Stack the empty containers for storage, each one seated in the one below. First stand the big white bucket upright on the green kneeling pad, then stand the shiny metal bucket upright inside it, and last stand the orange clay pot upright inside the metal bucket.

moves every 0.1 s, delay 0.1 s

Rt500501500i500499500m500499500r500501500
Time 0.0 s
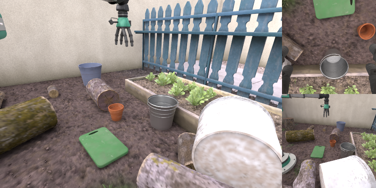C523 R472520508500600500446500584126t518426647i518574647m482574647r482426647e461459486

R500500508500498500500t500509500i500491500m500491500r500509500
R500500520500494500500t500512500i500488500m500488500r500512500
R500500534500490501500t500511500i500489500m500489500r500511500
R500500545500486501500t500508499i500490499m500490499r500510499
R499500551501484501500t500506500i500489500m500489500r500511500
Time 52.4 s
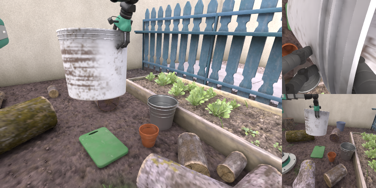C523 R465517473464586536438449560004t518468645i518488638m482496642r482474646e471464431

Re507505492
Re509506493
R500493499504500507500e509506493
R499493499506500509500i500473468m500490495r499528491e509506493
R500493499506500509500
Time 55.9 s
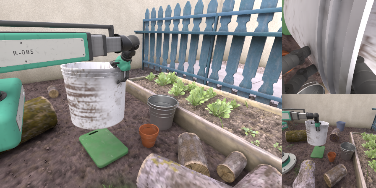C523 R464569473460583539440445558005t518466645i518487638m482495642r482472646e472518430

R500521499r499530489e503521497
R501521499r499530489e503521497
R501521499r499530489e503521497
R500521499r499530488e503521497
R500520499r499530488e503521497
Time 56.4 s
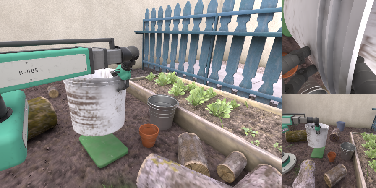C523 R464581473461583539440445558005t518466645i518487638m482495642r482472646e472531430

R500519499r499530488e503521496
R501520499r499530488e503521497
R501521499r499530488e503521497
R501521499r499530489e503521497
R500520499r499531488e503521497
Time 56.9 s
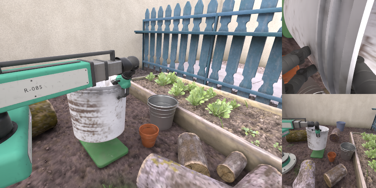C523 R464594473461583539440445558005t518466645i518487638m482495642r482472646e472543430

R500520499t501519496r499531488e503521497
R500520499i500473468r499531488e503521497
R500520499i500473467r499531488e503521497
R501520499r499531488e503521497
R501518499i500474468r499531488e504521497
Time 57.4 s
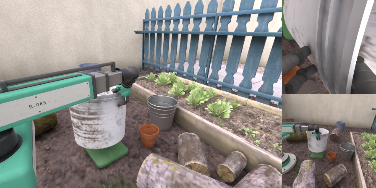C523 R464606473460583539440445558005t518466645i518487638m482495642r482472646e472556430

R500516499i500473468r499531488e504521496
R500512499r499531488e504519495
R500507500r499531488e503514498
R500502500r499531488e501507499
R501497499r499531488e501501499
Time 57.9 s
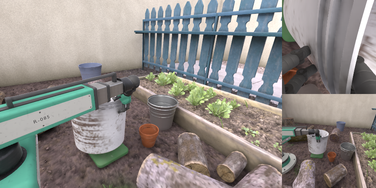C523 R464616473459582540441442556005t518466645i518487638m482495642r482472646e473566429

Rr499531488e501498499
Rr499531488e501496499
Rr499531488e500496499
Rr499531488e500496499
Rr499531488e500496499
Rr499531488e500496499
Rr499531488e500496499
R500493499r499531488
R500497499r499531488
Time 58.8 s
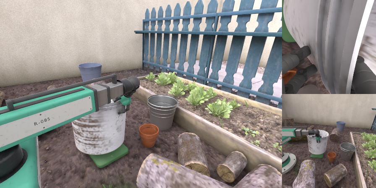C523 R464617473459582540441442556005t518466645i518487638m482495642r482472646e473567429

R500504499
R500508500
R500506500
Re500502500
Re500496500
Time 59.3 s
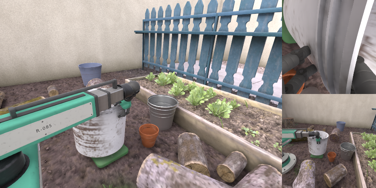C523 R464623473458581541441442556005t518466645i518487638m482495642r482472646e473573429

Re500494500
Re500495500
Re500495500
Re500495500
Re500495500
Re500495500
Re500496500
R501493499e500496500
Re500497500
R501494499
R501495499e500498500
R500495500e499498500
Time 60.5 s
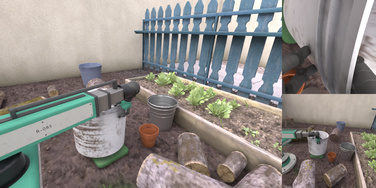C523 R464624473458581541441442556005t518466645i518487638m482495642r482472646e473573429

R499495500t500519496i500474468r499531487e499498501
R500496499e500499500
R501496499e501500499
R501496499e501500499
R501496499e501500499
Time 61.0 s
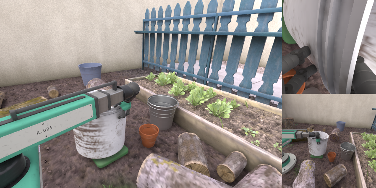C523 R464625473459582540441442556005t518466645i518487638m482495642r482472646e473575429

R501496499e501500499
R500497499e501501499
R500498500i500473466r499531487e500501500
R500498500e500501501
R500497499
